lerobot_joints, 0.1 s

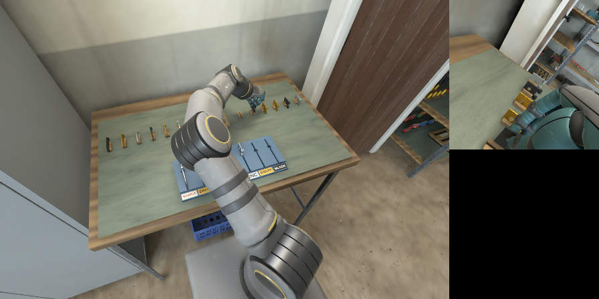R joints 149 -55 119 81 10 44 82, 589 -176 69, 23 -7 -97, 0 -100 7, 0, tips 13 35 104, 20 45 105, 6 46 105. Torso joints 508. Base. Camera 11 134 623, 58 -20 -79, -32 -95 0
{"j1.pos": 149.0, "j2.pos": -55.4, "j3.pos": 119.0, "j4.pos": 80.7, "j5.pos": 9.7, "j6.pos": 44.2, "j7.pos": 82.2, "grip.pos": 0, "thumb_x.pos": 12.7, "thumb_y.pos": 35.2, "thumb_z.pos": 104.4, "index_x.pos": 20.3, "index_y.pos": 45.4, "index_z.pos": 105.3, "middle_x.pos": 5.6, "middle_y.pos": 45.5, "middle_z.pos": 105.2, "t1.pos": 507.8, "forward.pos": 0.0, "left.pos": 0.0, "turn_left.pos": 0.0}

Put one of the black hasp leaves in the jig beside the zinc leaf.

{"j1.pos": 136.0, "j2.pos": -49.4, "j3.pos": 112.8, "j4.pos": 92.8, "j5.pos": 7.1, "j6.pos": 43.9, "j7.pos": 84.4, "grip.pos": 0, "thumb_x.pos": 13.6, "thumb_y.pos": 45.6, "thumb_z.pos": 100.6, "index_x.pos": 19.1, "index_y.pos": 40.4, "index_z.pos": 103.4, "middle_x.pos": 4.9, "middle_y.pos": 41.2, "middle_z.pos": 103.1, "t1.pos": 507.8, "forward.pos": 0.0, "left.pos": 0.1, "turn_left.pos": 0.0}
